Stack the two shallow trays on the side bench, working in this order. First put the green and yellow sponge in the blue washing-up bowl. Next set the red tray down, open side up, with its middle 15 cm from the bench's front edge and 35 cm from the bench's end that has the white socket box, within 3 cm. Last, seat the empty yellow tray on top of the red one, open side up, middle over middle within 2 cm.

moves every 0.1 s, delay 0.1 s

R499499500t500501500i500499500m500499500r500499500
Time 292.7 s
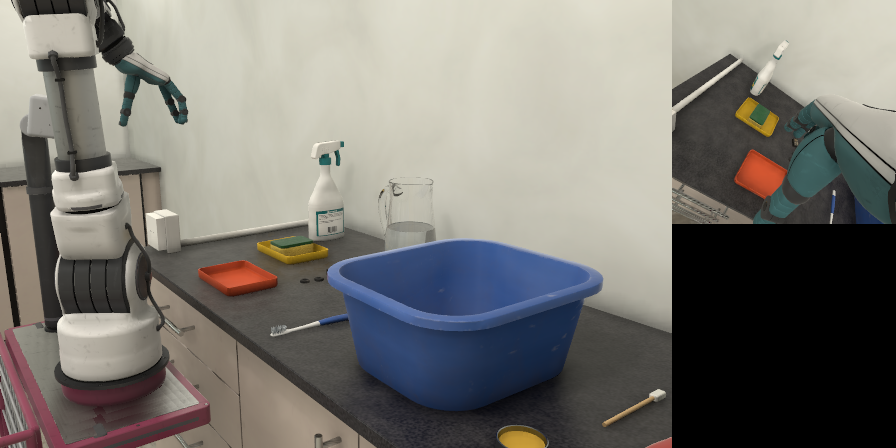C513 R402522587500600500583500556096t515488623i521606624m504606625r487607622e405469476

R504499504t500505501i500495501m500495500r500495500
R512498510500499500500t500504501i500494501
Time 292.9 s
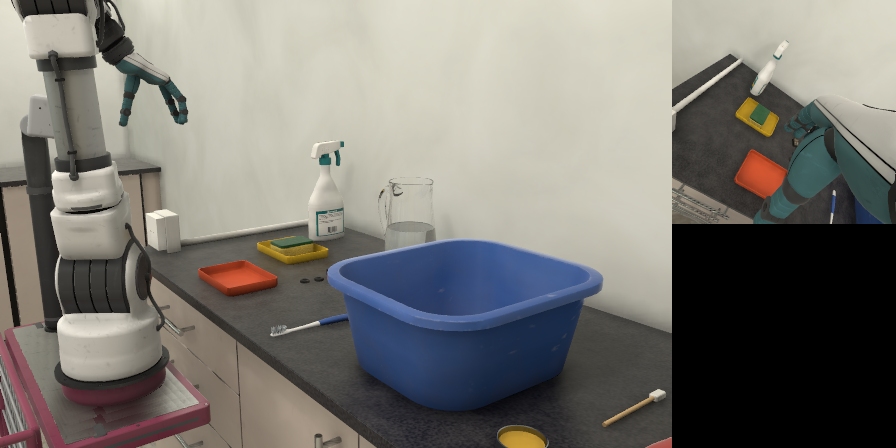C513 R403522587500600500583500556096t515490623i521604625m504605625r487605622e405469477

R522498519500495500500t500508501i500493501m500495500r500495500
R532498527500490500500m500495500r500495500
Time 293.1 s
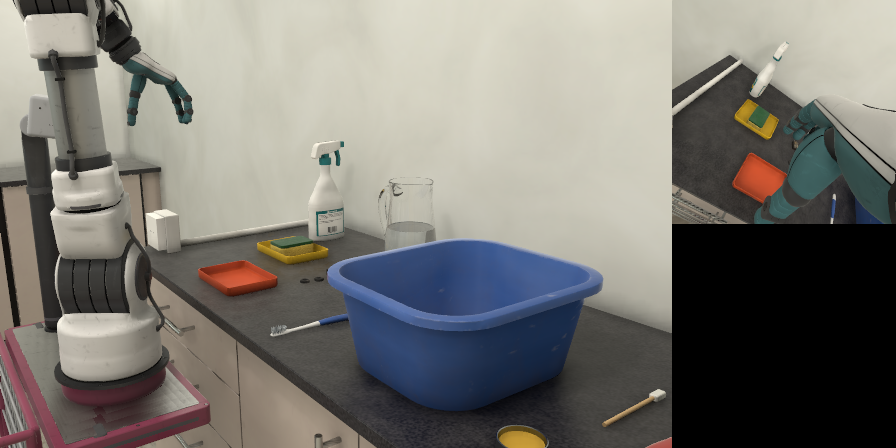C513 R408521591500600500581501559092t515493624i521599625m504601625r488602622e405469479

R536498531500486500500m500495500r500495500
R536498531501483500500t500506501i500497500m500498500r500497500
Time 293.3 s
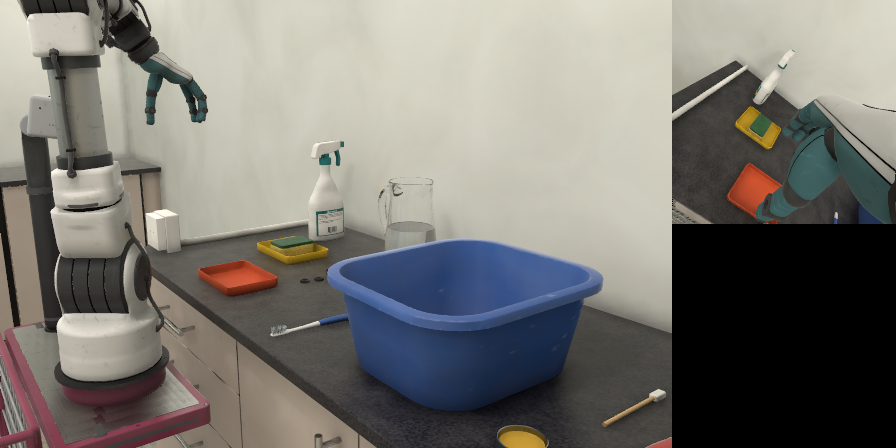C513 R416521598499600499575501567085t515497624i521597626m504598625r488598622e406469482

R534500529501481499500t500501500i500501500
R534501528501481499500t500499500i500500499m500499500
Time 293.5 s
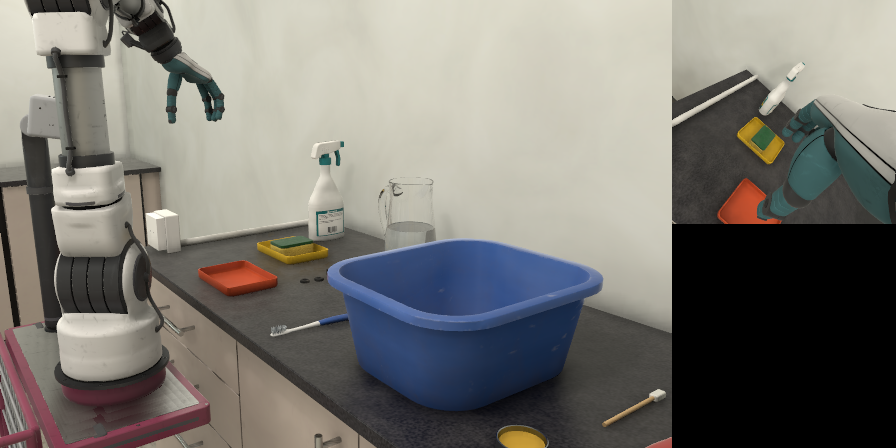C513 R424521604500600499564501576081t515500625i521595626m504598625r488597622e407469486

R533504528501481500500i500501500
R533506528501480500500
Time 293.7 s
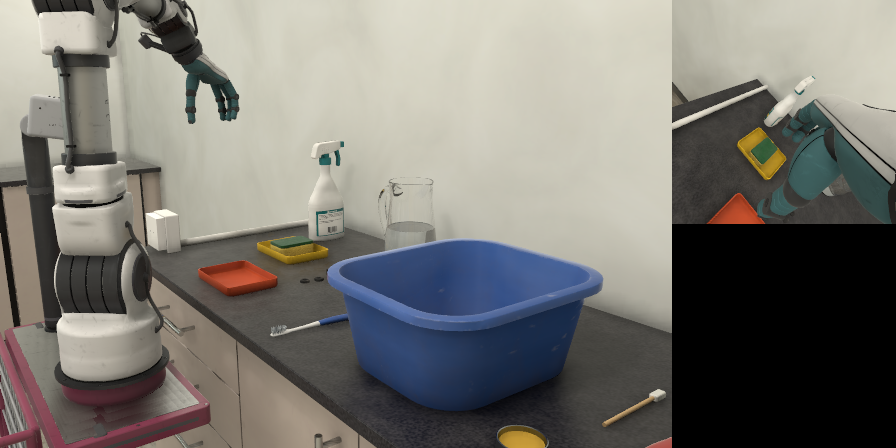C513 R432522610500600499553501585083t515498625i521596625m504597625r488597622e408469491

R532510527501480500500
R532512526500481500500
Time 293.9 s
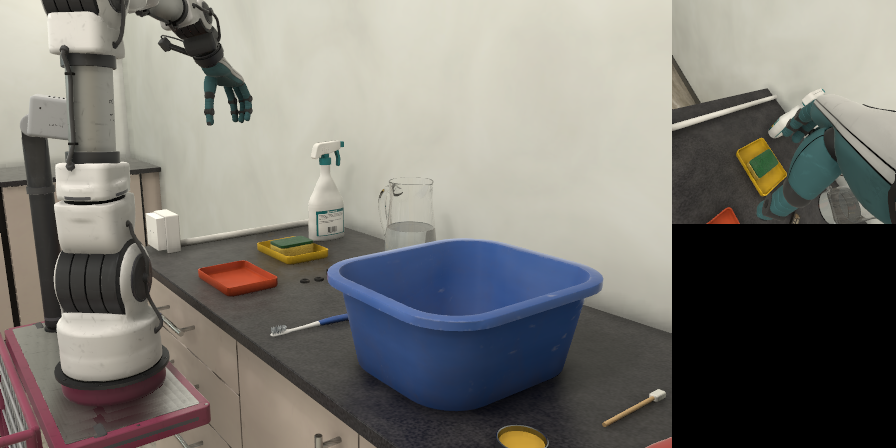C513 R439524616500600500539500592084t515497625i521597626m504597625r488597622e409469497

R531516526500481500500
R529520525501481499500
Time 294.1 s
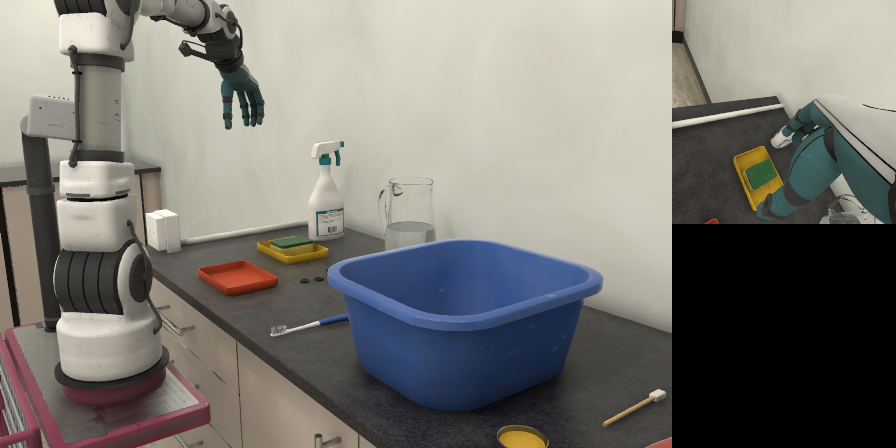C513 R446528622499600499526501597084t515497625i521597626m504597625r488597622e412470504

R528524523501480499500
R526527521500480500500
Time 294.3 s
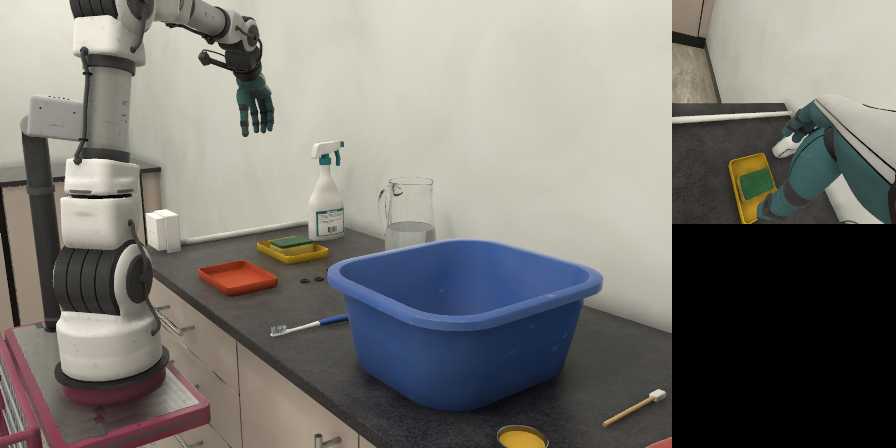C513 R454535628500600499508501600084t515497625i521597626m504597625r488597622e416472512

R523531519500481500500
R520534517501481500500
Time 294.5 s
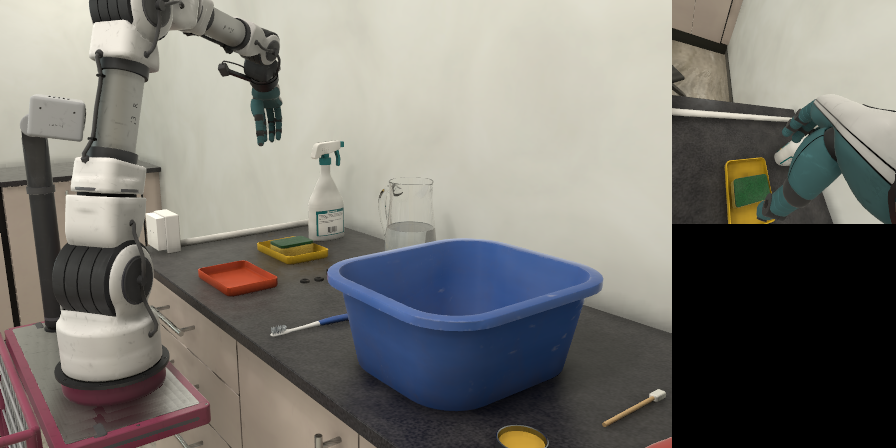C513 R458540632500600499497501600084t515497625i521597626m504597625r488597622e421475520

R517536515501481500500
R514538512500481500500
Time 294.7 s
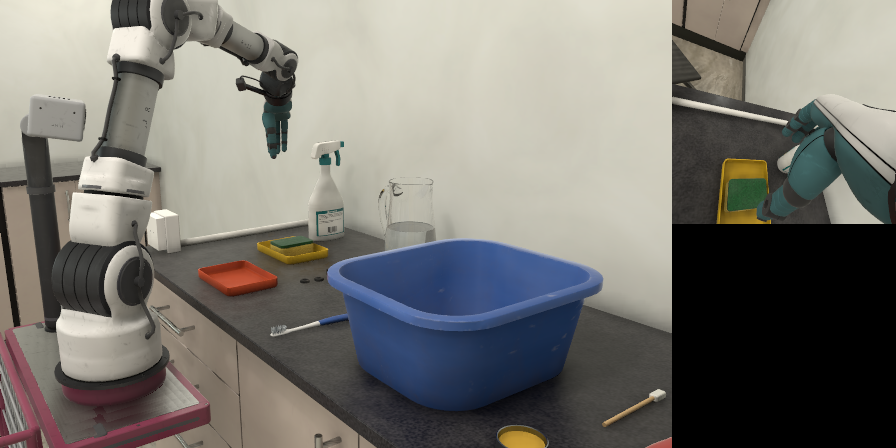C513 R462548635500600500483500599084t515497625i521597626m504597625r488597622e427478526

R512541510500480500500
R510540508500480500500e525519526
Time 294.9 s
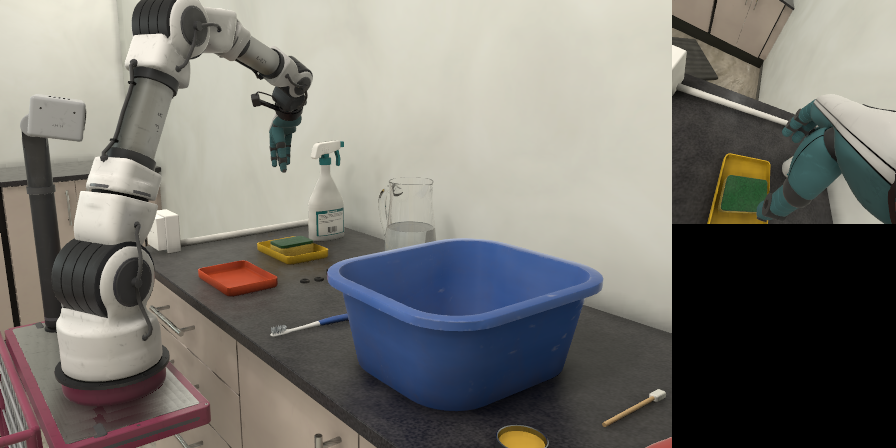C513 R466560638500600500465500594084t515497625i521597626m504597625r488597622e433482531

R508545507500481500500
R505549506500483500500
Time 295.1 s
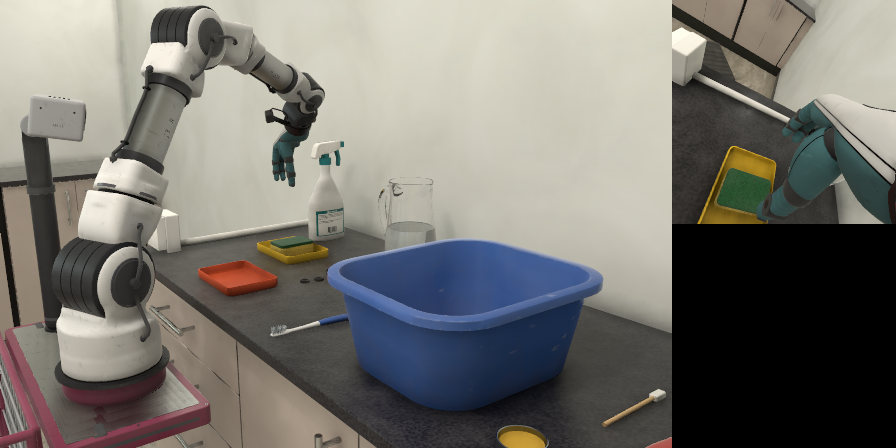C513 R467567639500600500455500589084t515497625i521597626m504597625r488597622e438486537

R505552504501488500500
R503551502501494500500
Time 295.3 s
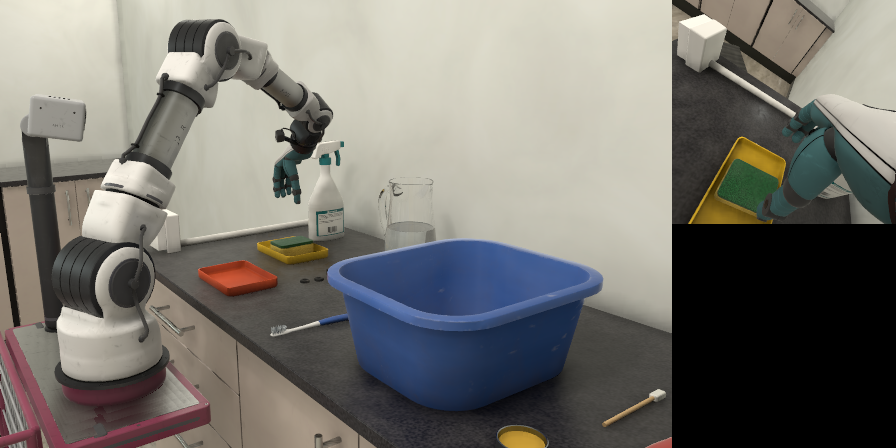C513 R469582640499600500445500584084t515497625i521597626m504597625r488597622e444491541

R501543501500498499500
R500532500
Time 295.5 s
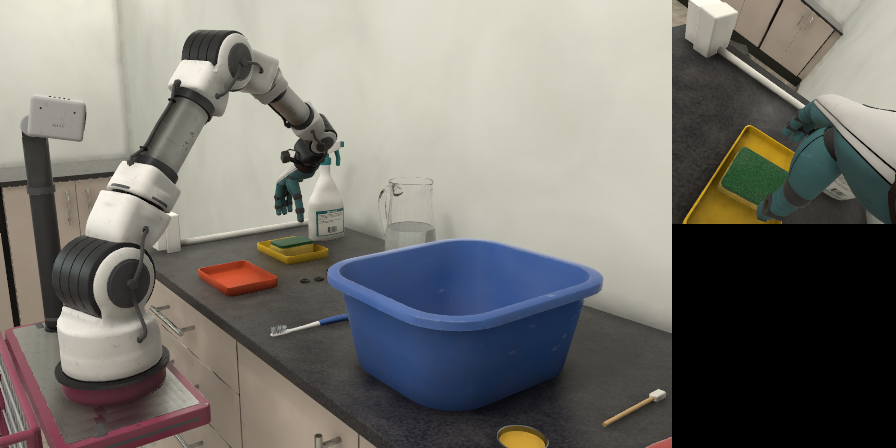C513 R469589640500600500445500583084t515497625i521597626m504597625r488597622e447494544

R499518500
R499507499
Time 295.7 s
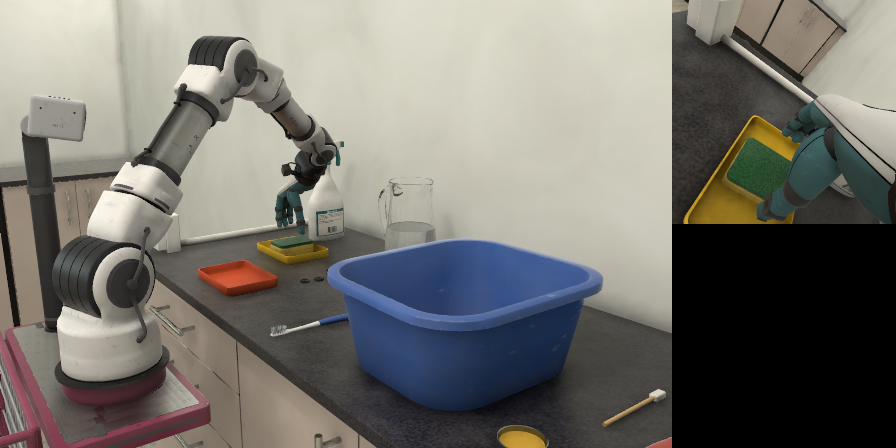C513 R469594640500600500445500583084t515497625i521597626m504597625r488597622e449496545

hold
hold
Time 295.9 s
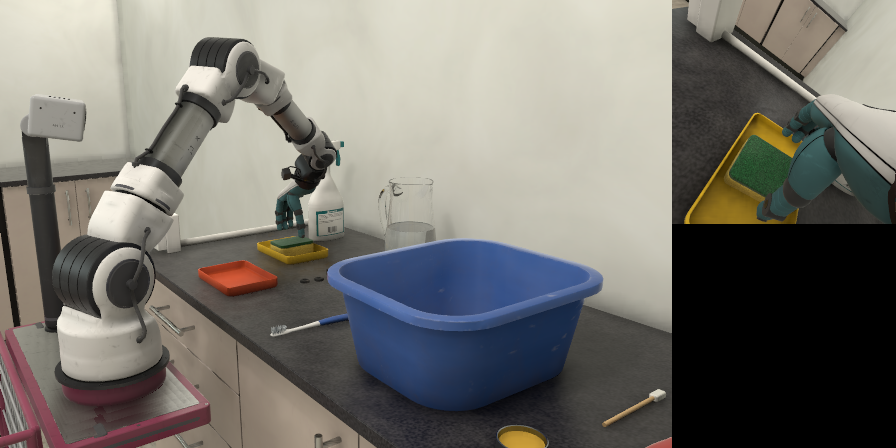C513 R469595640500600500445500583084t515497625i521597626m504597625r488597622e449496545

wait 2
R499498500
R498497500
hold
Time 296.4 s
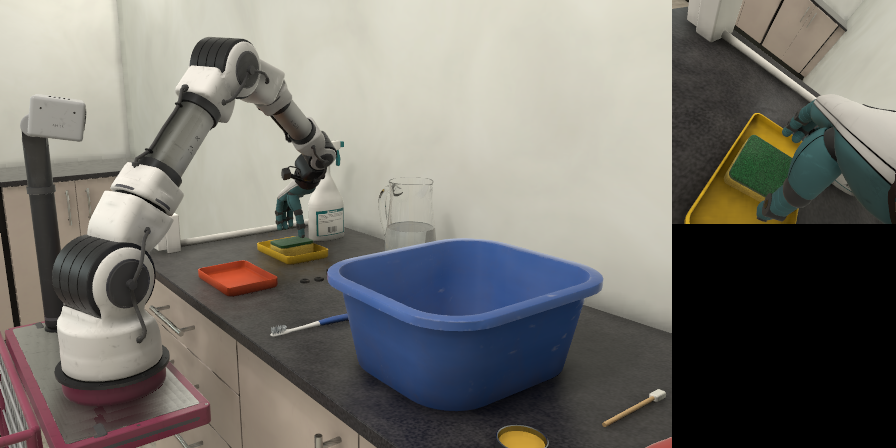C513 R469594640500600500445500583084t515497625i521597626m504597625r488597622e449496545

hold
R499499499m500499500r500499500
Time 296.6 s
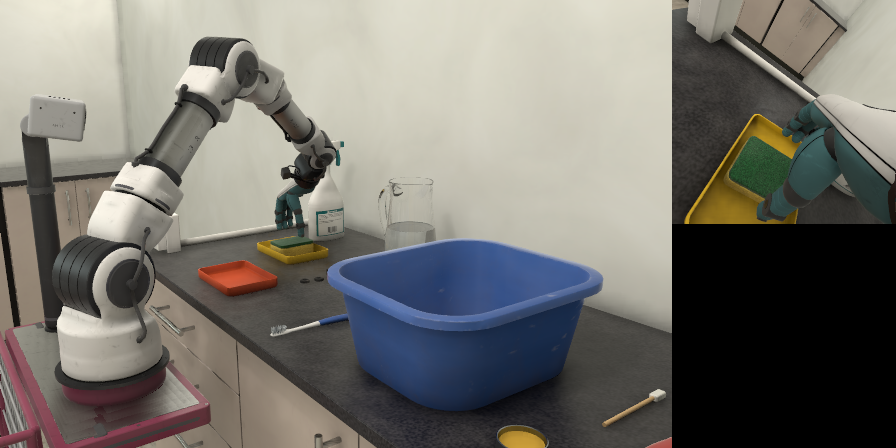C513 R469594640500600500445500583084t515497625i521597626m504596625r488597622e449496545

R499504499t500504500i500496500m500495500r500495500
R498510499
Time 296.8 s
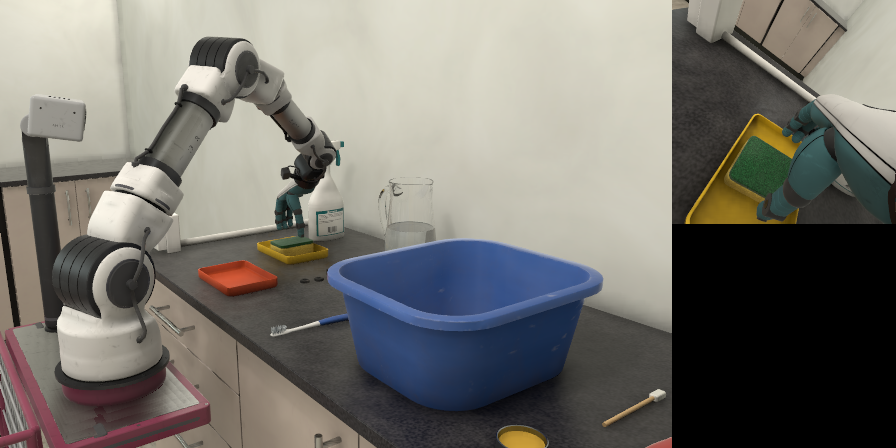C513 R469596640500600500445500583080t515499625i521594626m504594625r488594622e449496546

R498516500i500496500m500496500r500496500
R498519500i500500499m500499500r500498500e505509508
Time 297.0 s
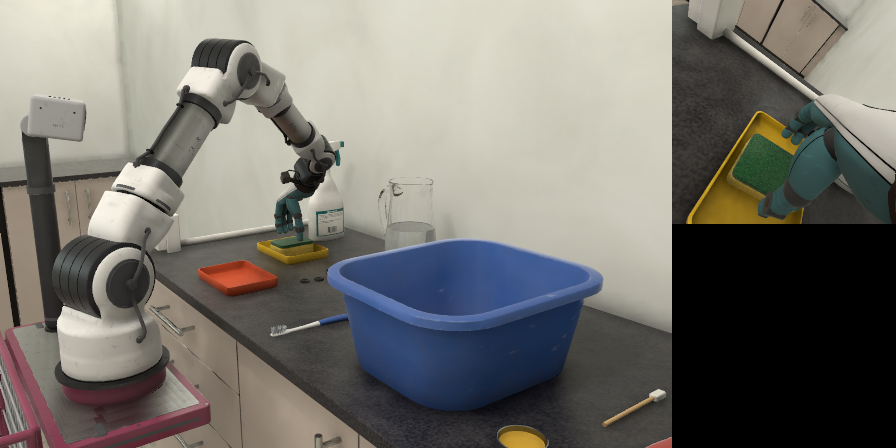C513 R469599640500600500445500583076t515501625i521593626m504592625r488592622e450497546

R499518499t500509500i500496500m500497500e504508507
R498513499t500503500i500499500m500499500e504507505
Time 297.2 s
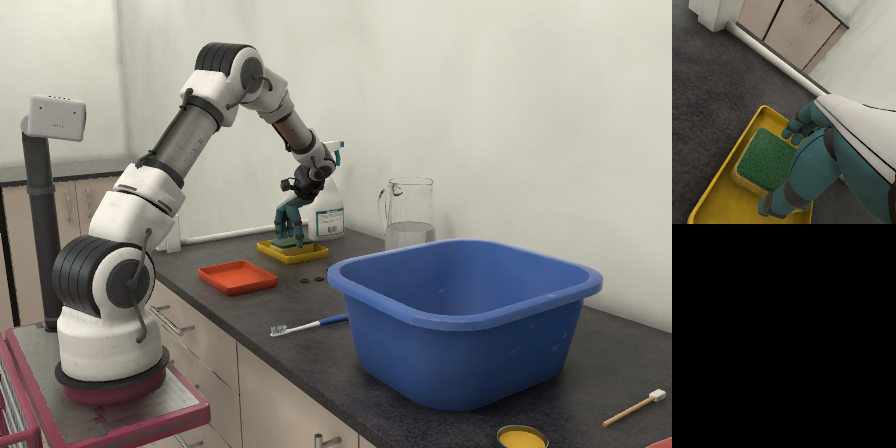C513 R468604640500600500445500583070t515505625i521591625m504591625r488592622e451499548

R498507499t500509500i500494501m500496500e503505503
R499501500t500496500i500501500m500501500e501502502
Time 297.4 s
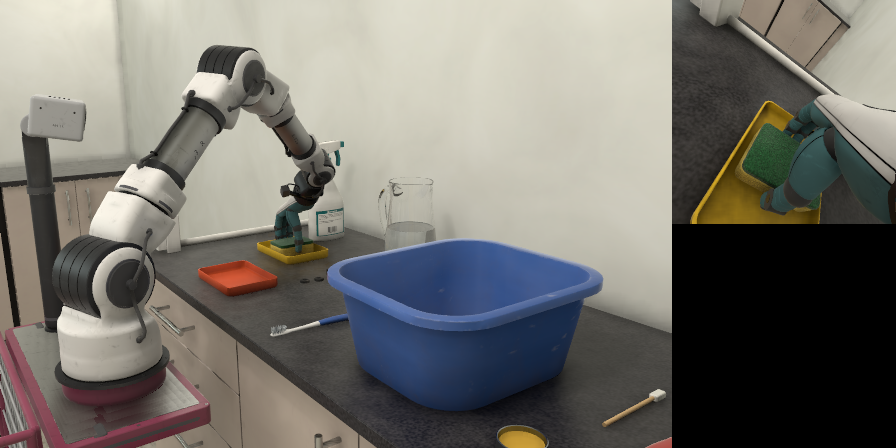C513 R468605640500600500445500583066t515508625i521589626m504589625r488592622e451500548

Ri500501500e501501501
hold
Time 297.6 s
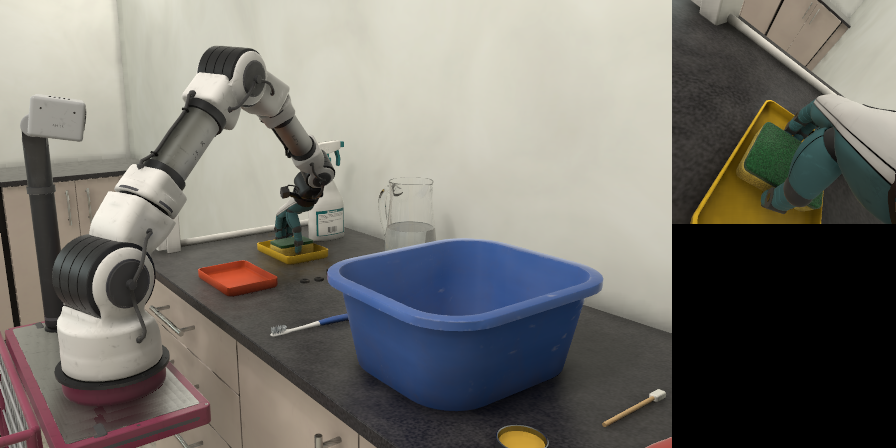C513 R468605640500600500445500583070t515505625i521590626m504590625r488592622e451500549

hold
Rt500504500i500495500m500494500r500494500
Rt500510500i500489500m500488500r500488500
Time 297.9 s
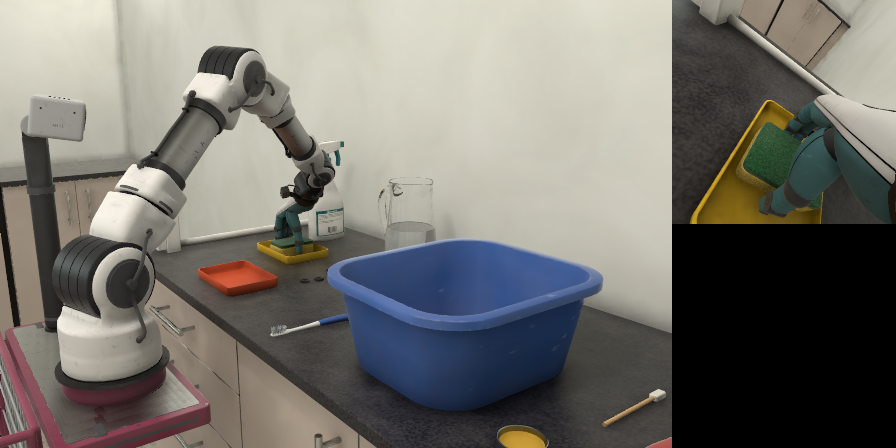C513 R468605640500600500445500583072t515503625i521590626m504590625r488590622e451500548

Ri500489500m500488500r500488500
Rt500510500i500495500m500495500r500495500
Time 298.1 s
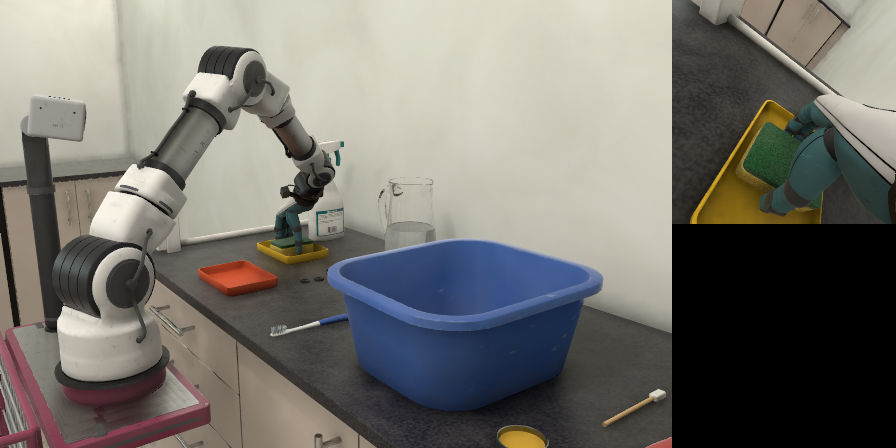C513 R468605640500600500445500583061t515508625i521584626m504583625r488584622e451500548

Ri500496500m500496500r500496500
Rt500503500m500498500r500495500
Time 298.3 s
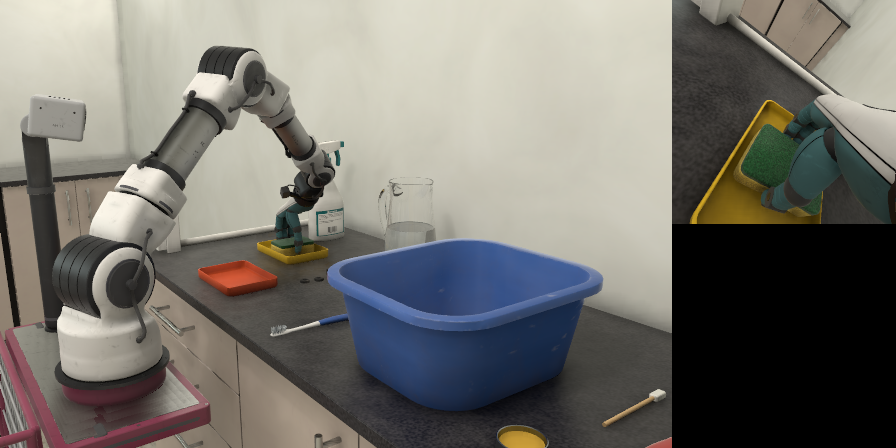C513 R468605640500600500445500583056t515510625i521582626m504581626r488581622e451500548

R499499499500500501500t501515498i500489499m500493499r500494500
Rt501528495i500483497m500490498r500494500
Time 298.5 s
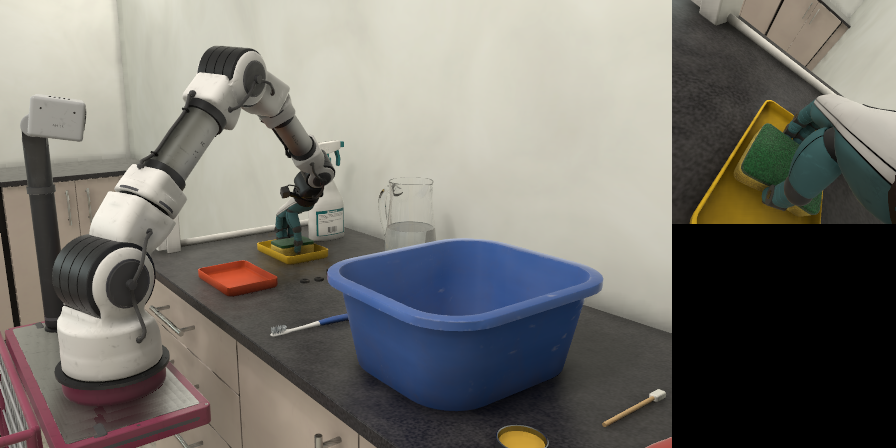C513 R468605640500600500445500583055t516510625i521580626m504580626r488579622e452500548

Rt502532493i500481496m500489497r500494500
Rt501525494i500484497m500489498r500492500
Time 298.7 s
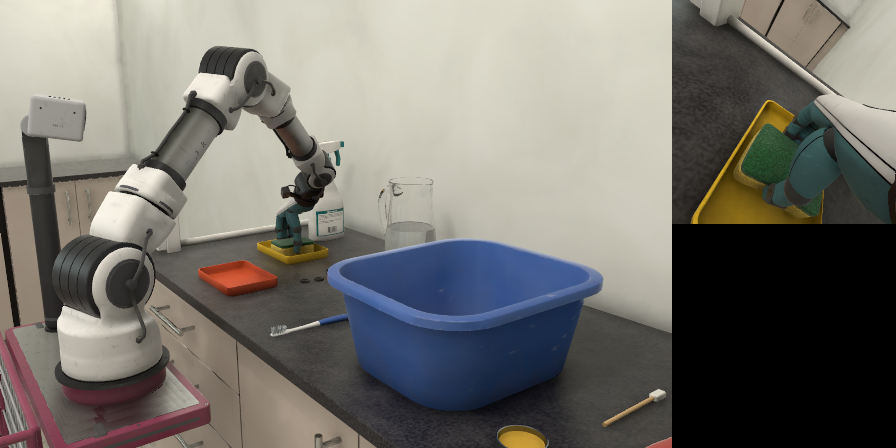C513 R468605640499600500445500583039t516520624i521573625m504575625r487577622e452500548

Rt500513497i500489498m500491499r500490500
Rt499506499i500493499m500494500r500491499
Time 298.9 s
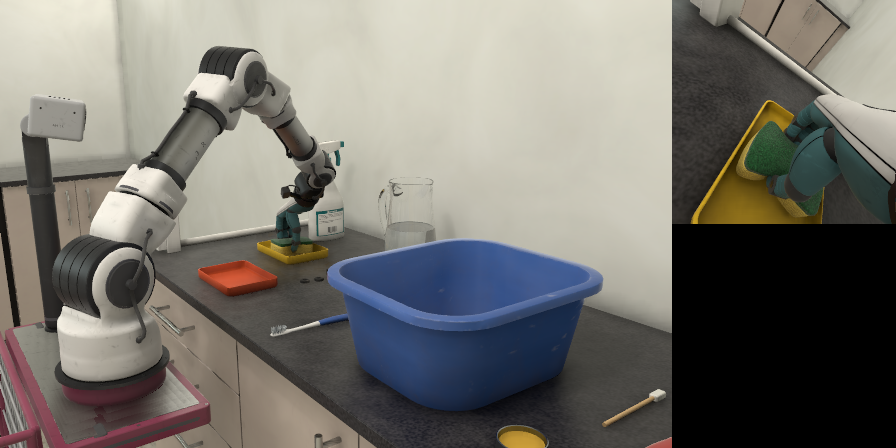C513 R468605640499600500445500583028t517526623i521569624m504571624r487573622e452500548

Rt499503500i500495500m500495500r500492499
Rt499502500i500496500r500493499
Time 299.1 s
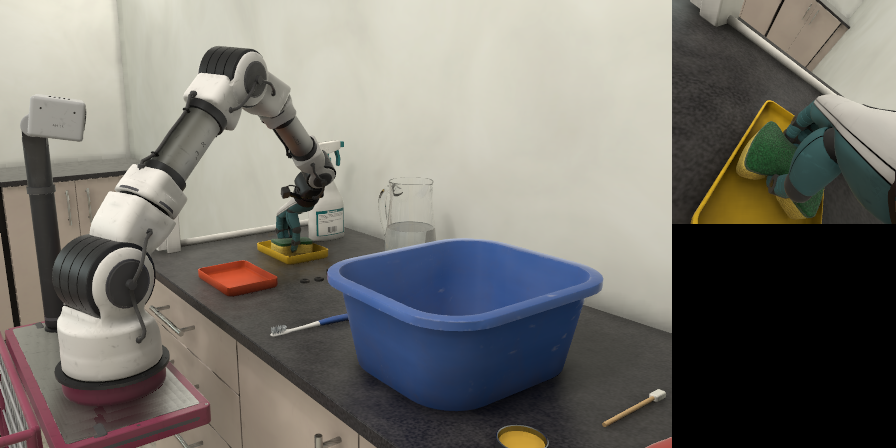C513 R468605640499600500445500583032t517522624i521569625m504569625r487569622e452500548

Rt499503500i500497500m500497500
Rt498504500
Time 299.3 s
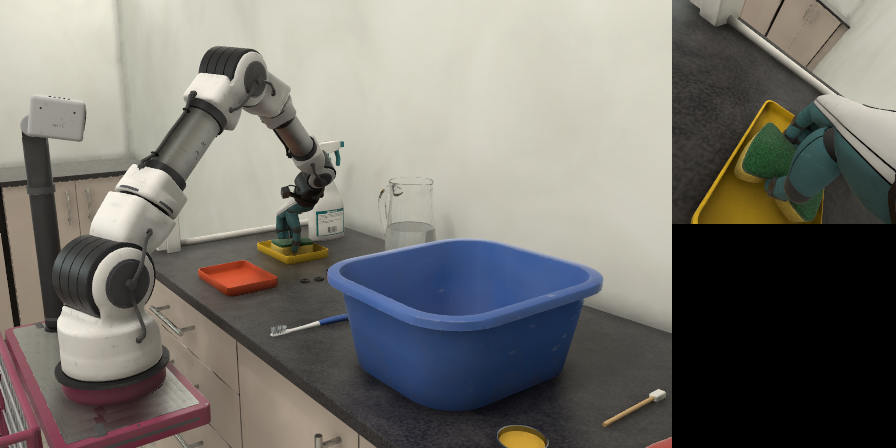C513 R468605640499600500445500583035t517519624i521569625m504568625r487567622e452500548

Rt498505500i500498500
Rt498505500m500498500
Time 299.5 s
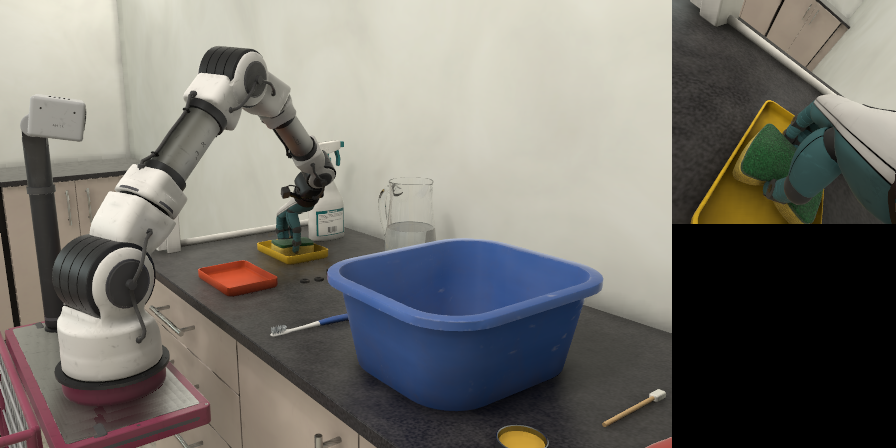C513 R468605640499600500445500583038t517516625i521569625m504569625r487566622e452500548

hold
R499497500t499506499
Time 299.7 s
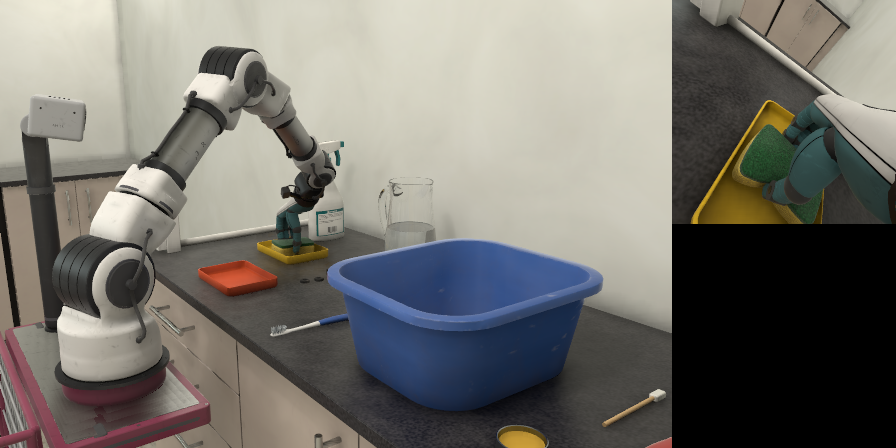C513 R468605640499600500445500583040t516514625i521570626m504569626r487566622e452500548

R499489500m500498499
R500479499i500498500
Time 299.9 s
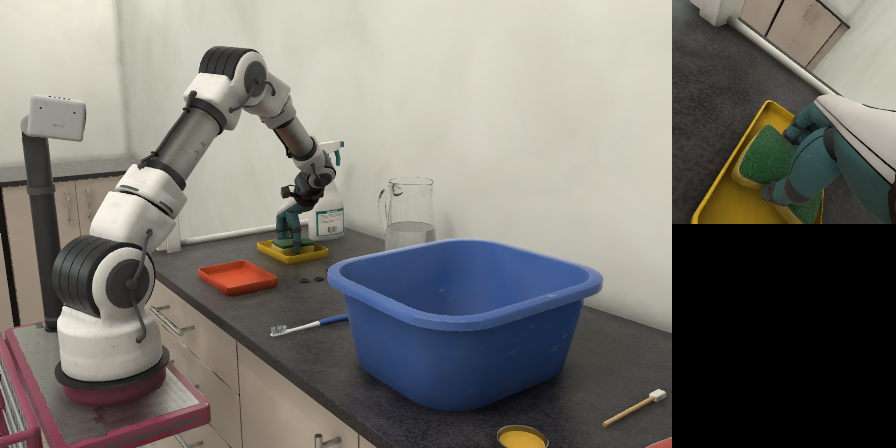C513 R468605640499600500445500583041t516513625i521570626m504569626r487566622e451499548

R502465496
R503456491
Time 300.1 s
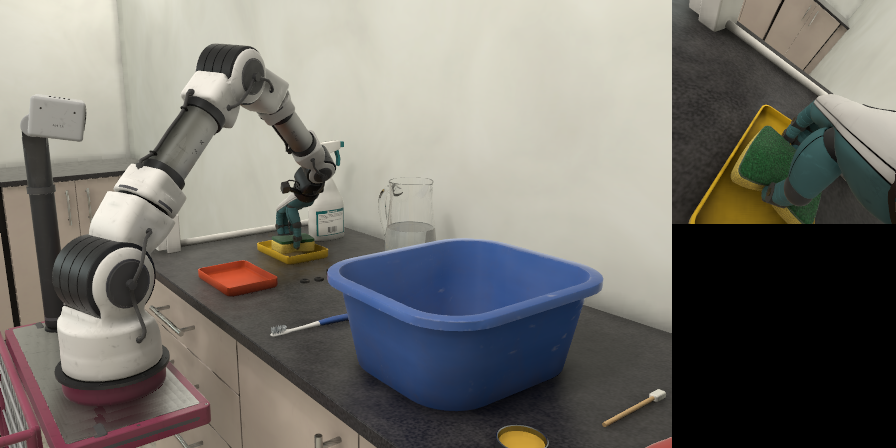C513 R469599640499600500445500583042t516513625i521571626m504569626r487566622e450497546

R507452484500502500500
R512454476500504500500e487478475
